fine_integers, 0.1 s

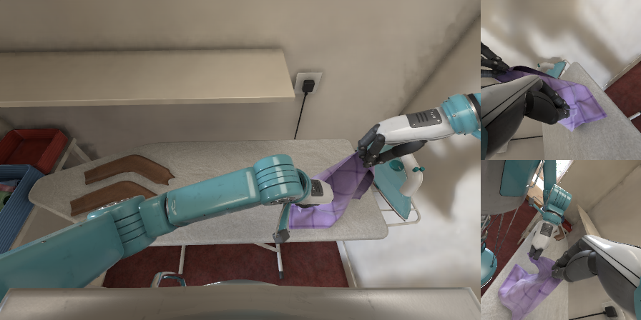R 356 -266 1142, 3 14 -99, 19 97 15, 0, tips 15 41 125, 22 49 125, 4 48 126. L 323 -156 1012, 25 4 -97, -16 99 0, 0, tips 15 -41 124, 22 -49 125, 6 -47 126. Base. Head 0 54. Camera 101 0 1502, 58 0 -81, 0 -100 0
35603,-26648,114191,2960,31002,2271,0,1510,4085,12516,2161,4884,12519,429,4753,12560,32334,-15640,101175,-2305,28805,294,0,1507,-4126,12401,2154,-4889,12522,570,-4738,12588,0,0,0,-13,9503

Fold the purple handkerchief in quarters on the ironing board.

35604,-26649,116591,2979,30995,2265,0,1949,7523,10815,1781,2716,11356,512,3603,11885,32233,-15639,103575,-2312,28810,303,0,1906,-7093,10905,1765,-2651,11343,569,-3614,11886,0,-1,0,-13,9503
